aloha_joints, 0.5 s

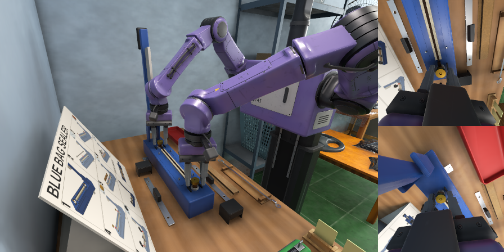R joints 136 -8 8 89 15 -55 138, 548 -155 891, 0 0 -100, -92 38 0, 32. L joints 123 16 40 87 -31 -69 -49, 547 118 890, 0 0 -100, -92 38 0, 32. Torso joints 705. Base. Camera 788 493 1231, -46 -81 -37, -87 49 3
[2.150, 0.283, 0.692, 1.521, -0.538, -1.203, -0.856, 0.34, 2.379, -0.133, 0.136, 1.556, 0.254, -0.954, 2.404, 0.34, 0.705, 0.000, 0.000, 0.000]

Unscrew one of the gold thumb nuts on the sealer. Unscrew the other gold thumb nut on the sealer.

[2.094, 0.339, 0.778, 1.519, -0.619, -1.266, -1.226, 0.18, 2.386, -0.217, 0.060, 1.553, 0.416, -0.963, 2.736, 0.18, 0.706, 0.000, 0.000, 0.000]
